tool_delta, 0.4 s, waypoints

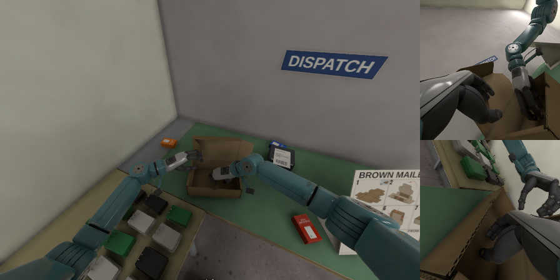R 49 584 377, 2 96 28, -99 -1 11, 29, tips 15 26 124, 20 68 124, 4 72 125. L -57 480 397, 70 63 35, -57 78 -27, 36, tips 15 -22 125, 21 -72 125, 4 -74 126. Base. Camera 602, 0 65 76, 100 0 0

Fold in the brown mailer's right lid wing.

R489488456502501499505t500497501i501504501m500499500 L531508500467498522501t500500500i500500500m500501500 B500500500
